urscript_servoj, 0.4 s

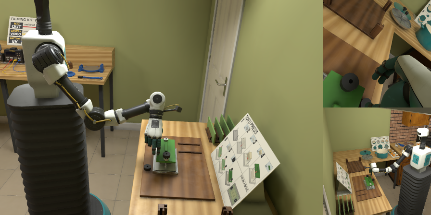R joints 30 11 79 -30 -115 92, 462 -412 136, 1 0 -100, -33 -94 0, 44, tips 15 17 125, 24 76 125, 6 77 126, -10 40 66, -21 39 59. Torso joints 462. Base. Camera 174 -1401 816, 26 87 -42, 96 -26 6
servoj([0.5200, 0.1839, 1.3716, -0.5222, -2.0001, 1.6125])
rq_move(138)
set_thumb([0.015, 0.017, 0.125])
set_index([0.024, 0.076, 0.125])
set_middle([0.006, 0.077, 0.126])
set_ring([-0.010, 0.040, 0.066])
set_little([-0.021, 0.039, 0.059])
set_torso([0.462])
set_base([0.000, 0.000, 0.0000])

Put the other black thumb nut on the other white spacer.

servoj([0.3069, 0.1679, 1.5040, -0.5013, -1.8611, 1.5551])
rq_move(132)
set_thumb([0.015, 0.016, 0.125])
set_index([0.024, 0.078, 0.125])
set_middle([0.006, 0.078, 0.126])
